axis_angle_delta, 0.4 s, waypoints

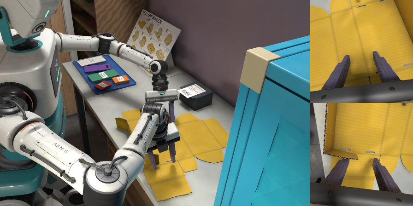R 473 -153 34, 19 16 -97, 97 12 21, 60. L 520 41 19, 1 -51 -86, -100 -1 0, 60. Base. Camera 285 -853 780, 17 81 -56, 98 -19 2

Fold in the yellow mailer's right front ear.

right position: -1.6 4.9 -0.5; rotation: -0.10 0.99 -0.04 9.0; gripper: 6.0
left position: -0.2 0.0 -0.8; rotation: 0.83 0.43 -0.36 0.6; gripper: 5.9
base: 0.0 0.0 0.0
